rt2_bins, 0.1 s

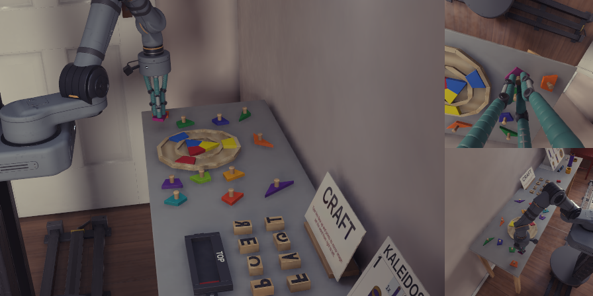R 402 357 59, 0 -1 -100, -85 52 0, 14. Base. Camera 361 -1575 872, 11 89 -44, 99 -15 -4

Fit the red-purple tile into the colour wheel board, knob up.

0 130 114 131 129 128 89 255 128 128 128
